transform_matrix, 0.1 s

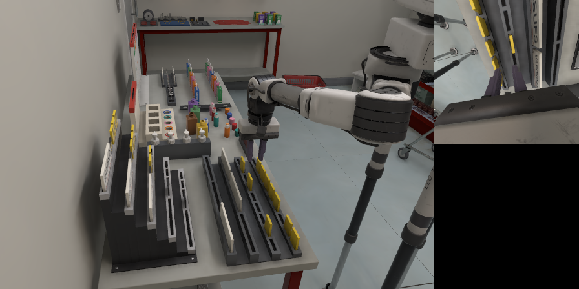R 576 16 105, 1 0 -100, 98 22 1, 24. Base. Camera 661 870 656, 3 -86 -52, -100 -5 3
matrix: -0.221 0.975 0.010 0.576 0.975 0.221 0.002 0.016 0.000 0.010 -1.000 0.105; gripper: 0.024
base: 0.000 0.000 0.000

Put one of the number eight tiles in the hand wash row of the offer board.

matrix: -0.221 0.975 0.004 0.549 0.975 0.221 -0.001 0.009 -0.002 0.004 -1.000 0.083
